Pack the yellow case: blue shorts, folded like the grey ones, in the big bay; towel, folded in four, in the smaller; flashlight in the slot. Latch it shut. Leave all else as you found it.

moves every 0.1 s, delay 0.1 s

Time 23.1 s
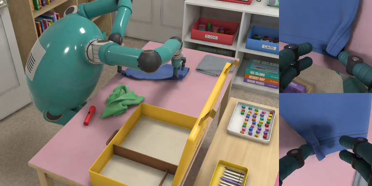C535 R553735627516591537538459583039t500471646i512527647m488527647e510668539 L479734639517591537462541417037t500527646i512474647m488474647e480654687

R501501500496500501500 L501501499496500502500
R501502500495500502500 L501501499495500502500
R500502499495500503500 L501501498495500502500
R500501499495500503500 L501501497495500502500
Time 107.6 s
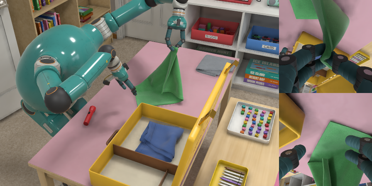C535 R488711555536590523445500584056t500463645i512536646m488536646e428670478 L539679591485590458599515498000t500507646i512496647m488496647e518650680

hold
hold
hold
hold
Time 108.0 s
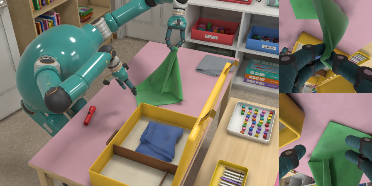C535 R488711555536590523445500584056t500463645i512536646m488536646e428670478 L539679591485590458599515498000t500507646i512496647m488496647e518650680

hold
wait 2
R508500503501497499500t500502500i500498500m500498500
R516500506502495498500t500505500i500495500m500495500
R521501508503494497500
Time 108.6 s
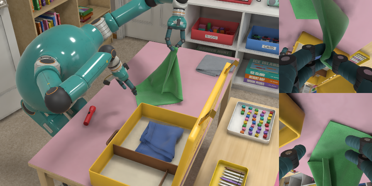C535 R491711556536590525443500582054t500464645i512535646m488535646e430671479 L539679591485590458599515498000t500507646i512496647m488496647e518650680

R523501509503493497500t500505500i500495500m500496500 L500500500499500500500
R524500509503491497500i500497500
R525500510503491496500t500514497i500490498m500490498
R526500510503491496500t500504500i500497500m500497500
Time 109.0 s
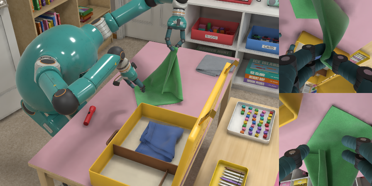C535 R500711560537587534434499575044t500470645i512530646m488530646e436675481 L539679591485589457599515498000t500507646i512496647m488496647e518650680

R526501510503491496500t500498501i500501501m500500501e515507507
R525501510503490496500e514507507
R523501509504490496500e513509507
R521502509504490496500i500501500
